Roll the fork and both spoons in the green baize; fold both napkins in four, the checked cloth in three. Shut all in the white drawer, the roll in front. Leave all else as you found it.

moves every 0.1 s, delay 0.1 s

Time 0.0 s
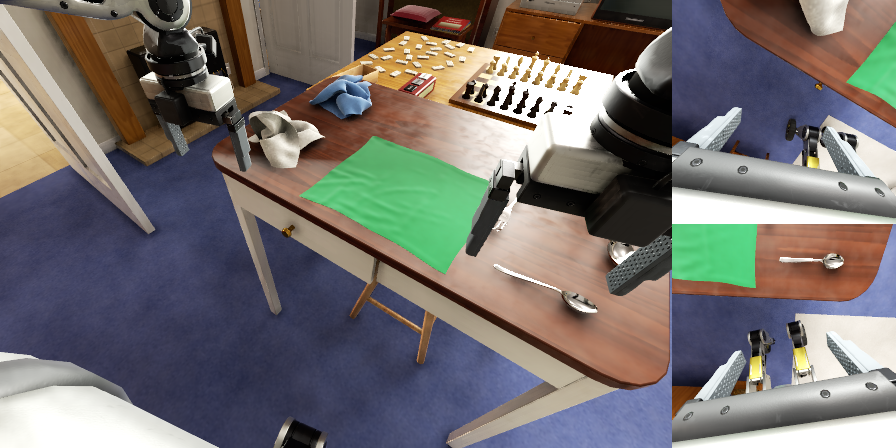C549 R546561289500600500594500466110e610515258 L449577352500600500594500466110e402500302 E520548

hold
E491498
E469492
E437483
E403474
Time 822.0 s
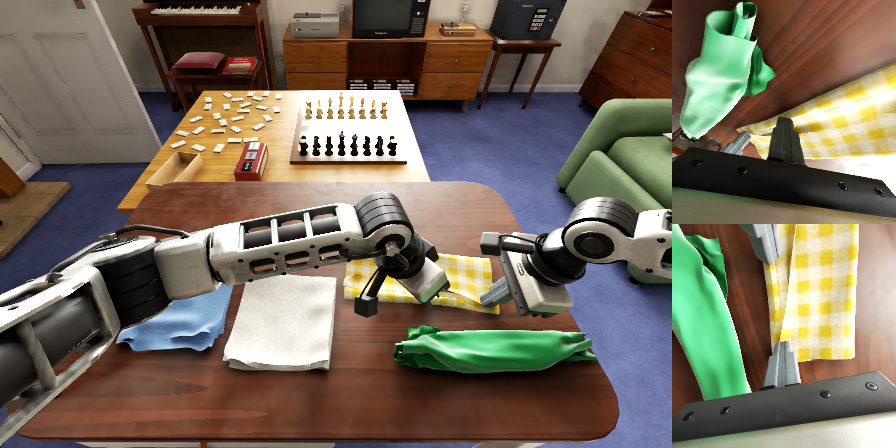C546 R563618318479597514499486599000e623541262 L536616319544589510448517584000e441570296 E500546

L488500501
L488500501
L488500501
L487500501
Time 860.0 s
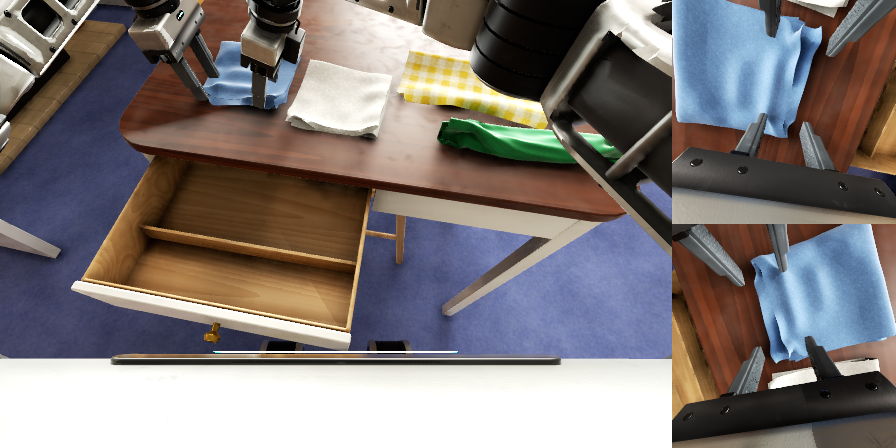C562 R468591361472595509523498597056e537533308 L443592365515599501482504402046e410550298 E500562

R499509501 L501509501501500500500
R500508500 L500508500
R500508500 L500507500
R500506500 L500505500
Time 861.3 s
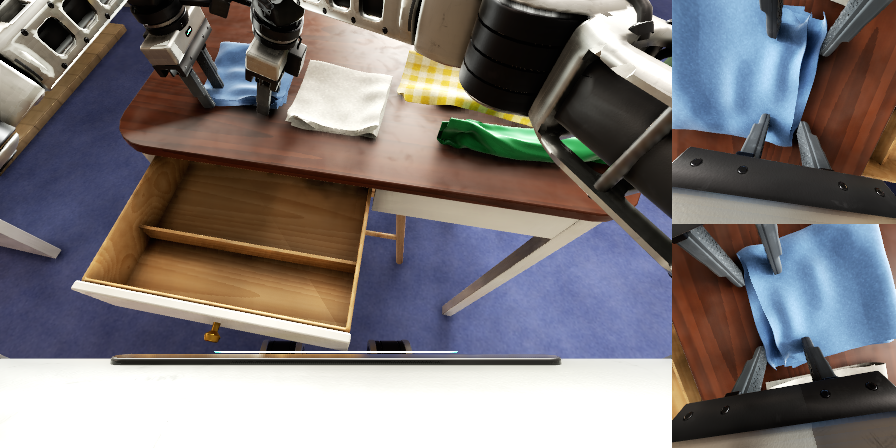C562 R468596363472595512524495597048e536536308 L444596366515599504482507402038e411552297 E500562

R502502505 L501502505
R501502504501500500496 L501502503501500499496
hold
R500502502501500500496 L500502501501501500496
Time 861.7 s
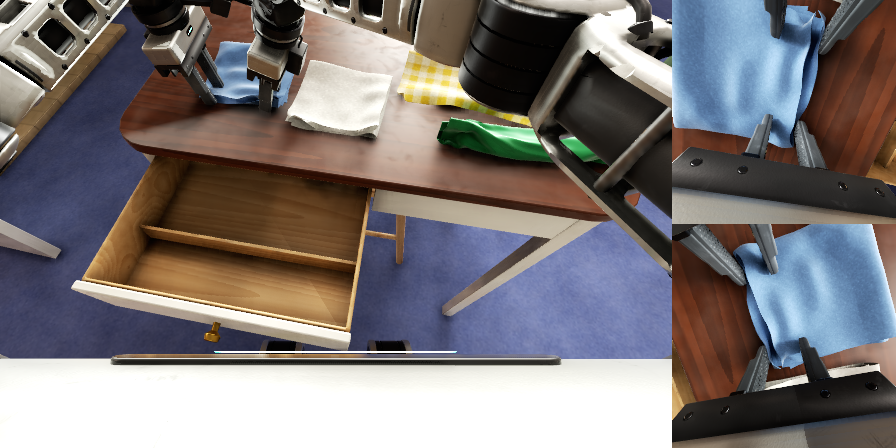C562 R469596364473595514524493597040e536536308 L444596367515599506483509402031e410552297 E500562

hold
R500502501500500500496
hold
R500502501500500500496
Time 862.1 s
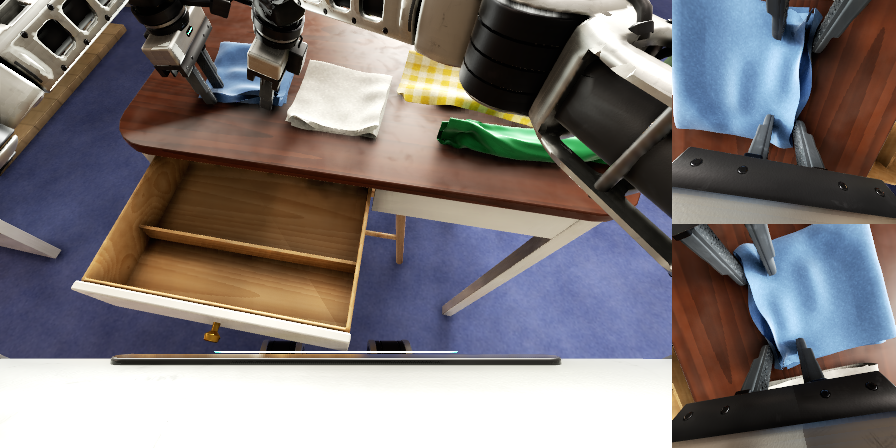C562 R469596365473595514524492597033e536536308 L444596367515599507482509402028e410552297 E500562

hold
R500502500500500500497
L500502501500500500496
R500502500499500500496
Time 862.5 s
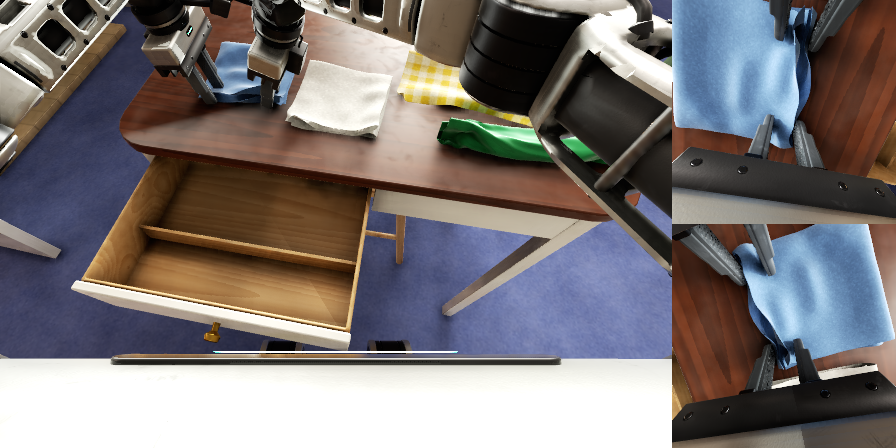C562 R469596365473595515524492597027e536536308 L444596367515599507482509402028e410552297 E500562

L500503502
R500502501499500500496 L500503501500500499496
hold
R500503500500500500496 L500502501500499500496
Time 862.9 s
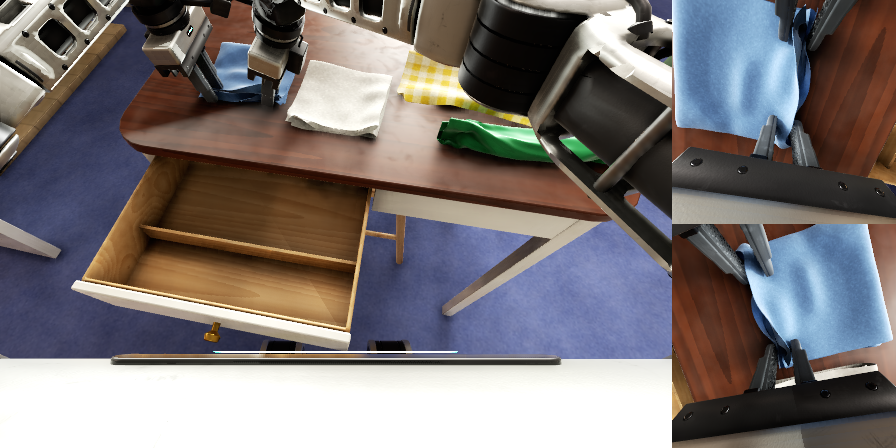C562 R469596365473595514524493597020e535536308 L444596368515599507482510402020e410552297 E500562

hold
R500503500500500500496 L500502500500500500496
hold
R501503501499500500496 L499503500500500500496
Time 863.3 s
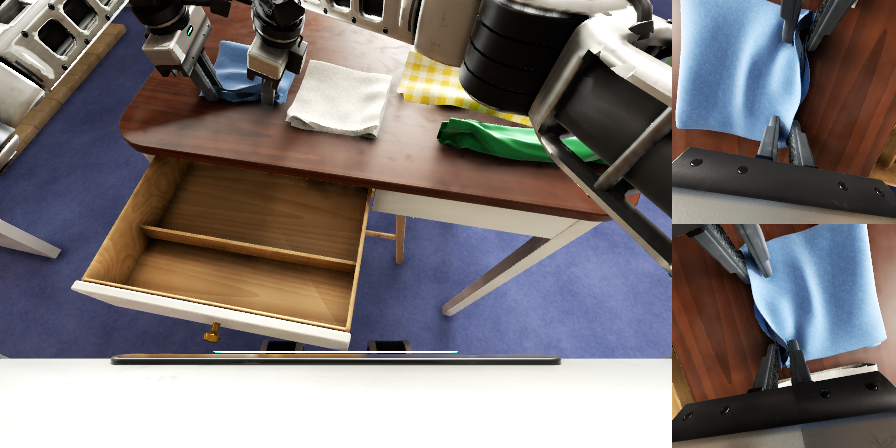C562 R469596365473595515523492597014e536536308 L444596368515599507483510402013e410552297 E500562

hold
R500504501500501500497 L500503501499500500497
hold
R501504501499500499497
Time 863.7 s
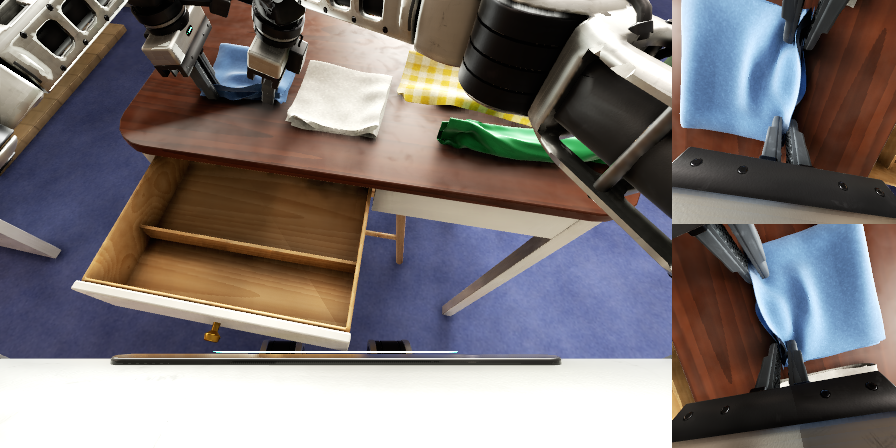C562 R469596365472595515524492597010e536536308 L444596368515599508483510402007e410552297 E500562

hold
L500504500500500500497
R501505502 L500504501
R501505502500500500497
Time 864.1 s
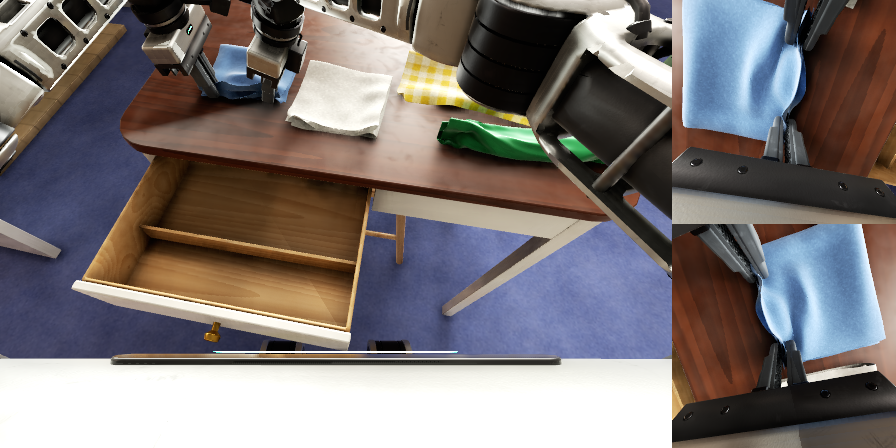C562 R469595365473595514524492597008e535536308 L444596368515599508483511402004e410552297 E500562

R501505502500500500506
R502505502499500500506 L500506501
R500504501499500500506 L500506501499500500506
R500504501500500500506
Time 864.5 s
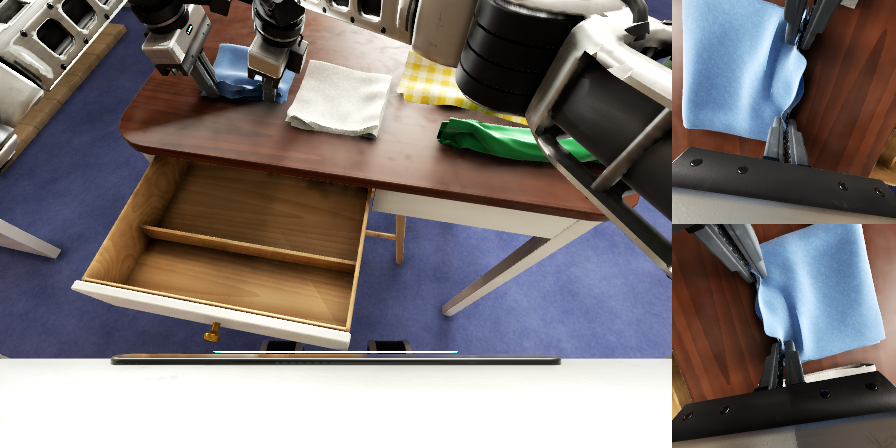C562 R469596366473595514524492597003e535536308 L444596368515599508483511402004e410552297 E500562

R500504501500500500506
L500504500499500500506
hold
hold
hold
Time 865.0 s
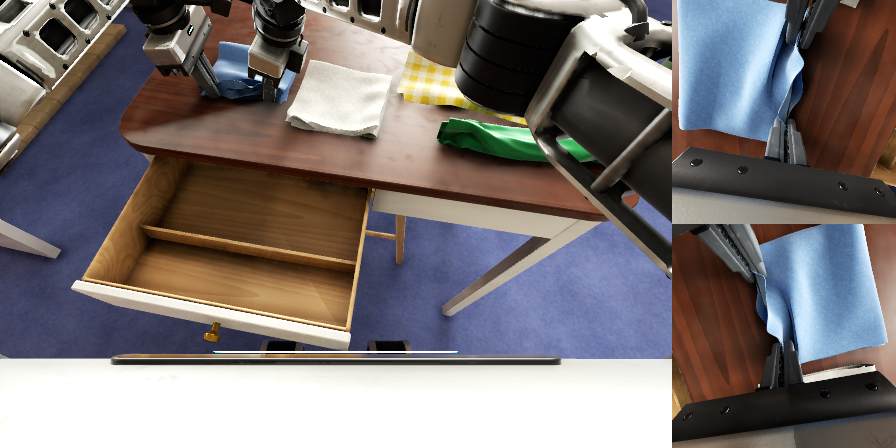C562 R469596366473595514524492597003e535536308 L444596368515599508483510402003e411552298 E500562

hold
R500502500 L500502500
R500500500 L499500500
R500496500 L499496500
R500491499 L500491500
R500487499e501489503 L500488500
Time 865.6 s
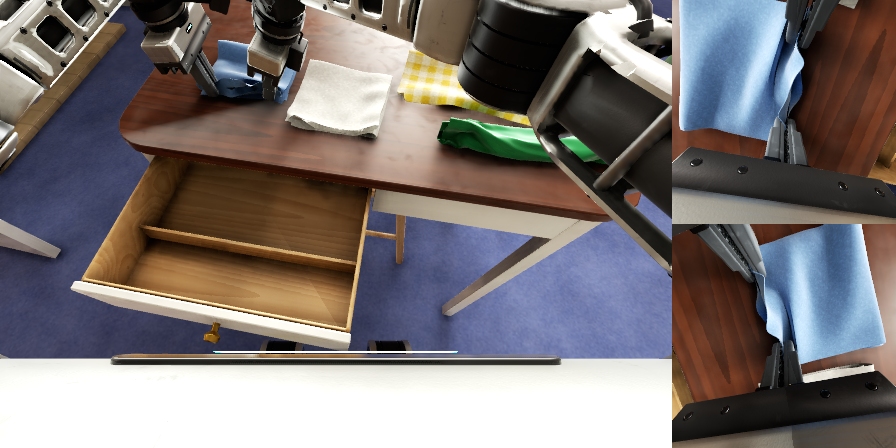C562 R469594365473595514524492597003e536535307 L444594368515599507483510402003e411551297 E500562

R500487499 L500487499
R499488499 L499488499
R499489499 L500489500
R500492499 L500491500
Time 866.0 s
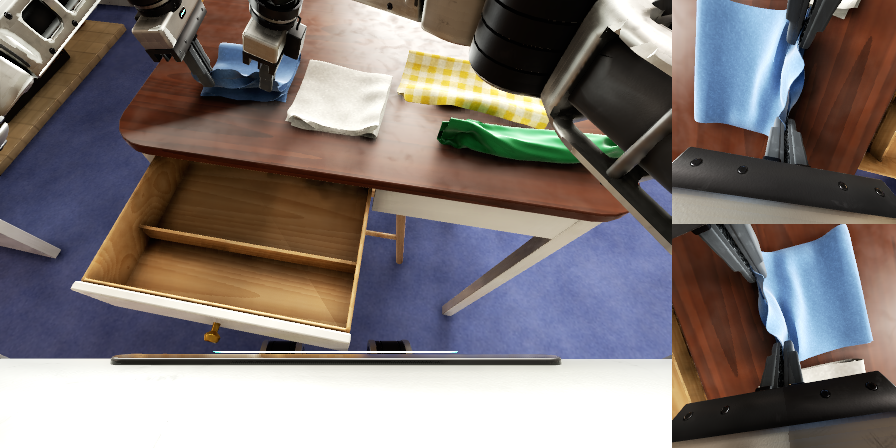C562 R469589365473595514524492597003e537532308 L444590368515599507483510402003e410550298 E500562

R500495500 L500495500
L500498500
R499499500
hold
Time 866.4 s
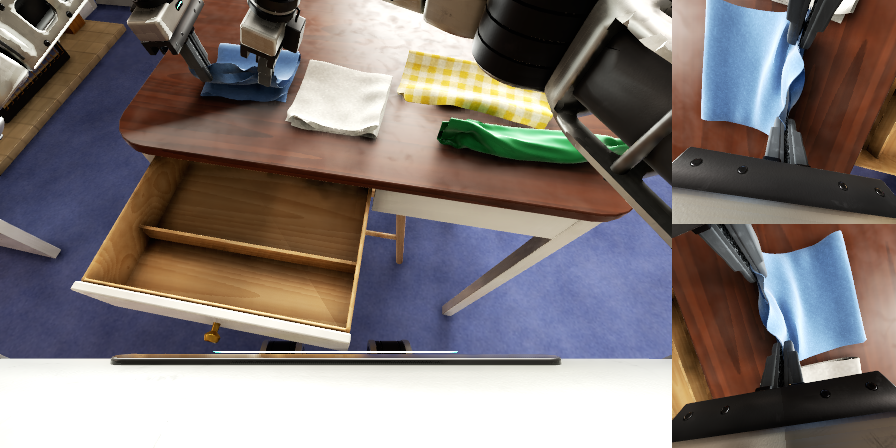C562 R469587365473595514524492597003e537531308 L444588368515599507483510402003e410549298 E500562

hold
R500502500 L500502500
R501505500499500500500 L500505500499500501500
R501508500498500500500 L500508501498500501500
R500510501498500500500 L500510501498500502500
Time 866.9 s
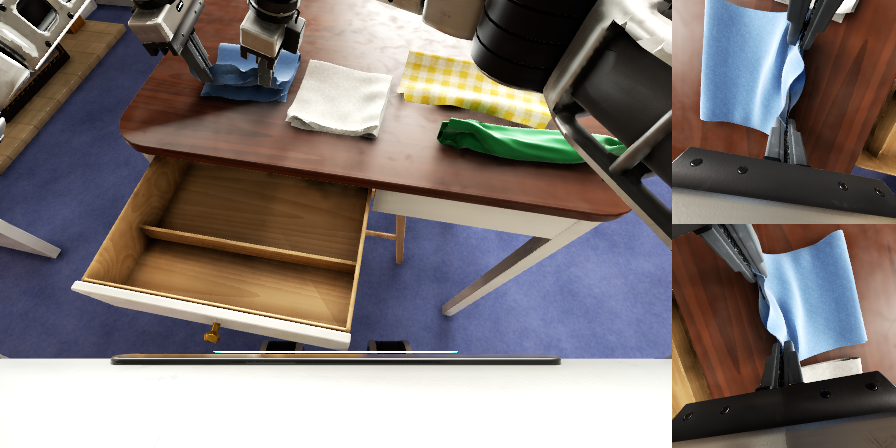C562 R469589365473595513524493597003e536532308 L444589368514599506483508402003e411549299 E500562

R500511501498500500500 L500511501498500502500
R501511501498500500500 L500511501497500502500
R501510501 L500510501498500502500
R500509501 L501508501
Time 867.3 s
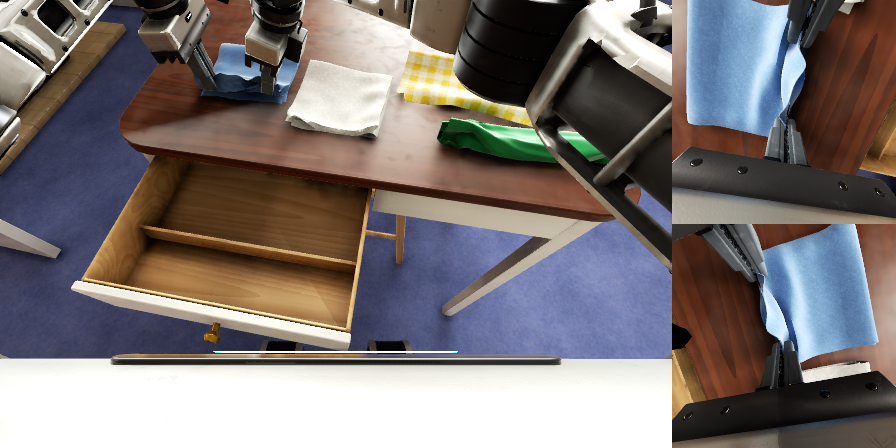C562 R469593365472596510524496597003e533534307 L444593368512599502483504402003e414549300 E500562

R500507500500500500500 L500507501
R500506500 L500506500
R501504501 L500505500499500500500
R500503500 L499504500
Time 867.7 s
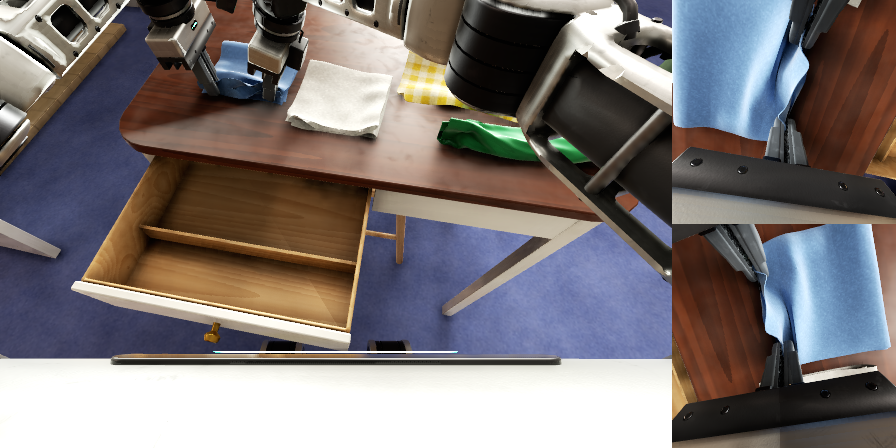C562 R469596365472596510524496597003e532536307 L444596369511599502483504402003e414550300 E500562

hold
hold
L499503499
R500503498 L499503497
